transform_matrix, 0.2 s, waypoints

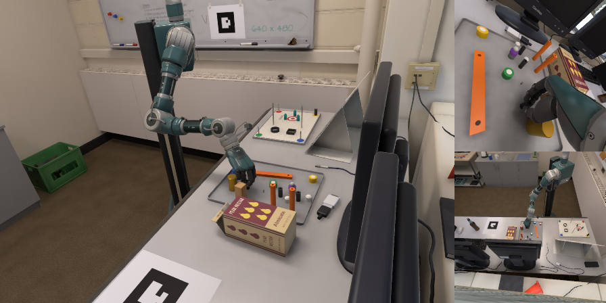R 257 -585 772, 0 0 -100, 48 -88 0, 7, tips 16 34 124, 24 57 125, 6 56 125, -10 40 60, -21 40 54. Base. Camera 174 -1490 1420, 2 87 -49, 99 -8 -10
matrix: 0.877 0.481 0.000 0.257 0.481 -0.877 -0.001 -0.585 0.000 0.001 -1.000 0.772; gripper: 0.007; thumb: 0.016 0.034 0.124; index: 0.024 0.057 0.125; middle: 0.006 0.056 0.125; ring: -0.010 0.040 0.060; little: -0.021 0.040 0.054
base: 0.000 0.000 0.000

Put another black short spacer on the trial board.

matrix: 0.877 0.481 0.001 0.257 0.481 -0.877 -0.001 -0.584 0.000 0.001 -1.000 0.775; gripper: 0.000; thumb: 0.016 0.044 0.121; index: 0.023 0.052 0.123; middle: 0.006 0.051 0.123; ring: -0.010 0.040 0.058; little: -0.021 0.040 0.053
